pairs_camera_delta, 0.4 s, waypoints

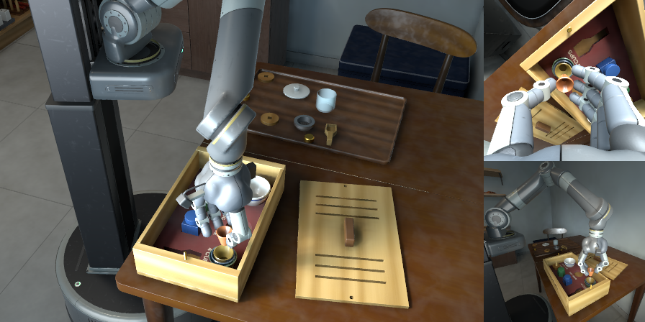R -34 140 1099, -3 75 67, -54 -57 62, 29, tips 0 -27 176, 30 21 177, 0 26 179, -30 22 178. Base. Camera 936, 1 -77 -64

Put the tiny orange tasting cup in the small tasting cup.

position x=-3 y=+15 z=+9 rotation rx=-0.3 ry=+0.4 rz=+0.3 grip=-15 thumb thumb_x=+0 thumb_y=+4 thumb_z=-1 index index_x=+0 index_y=+1 index_z=+0 middle middle_x=+0 middle_y=-6 middle_z=-1 ring ring_x=+0 ring_y=+0 ring_z=+0 | base forward=+0 left=+0 turn_left=+0.0
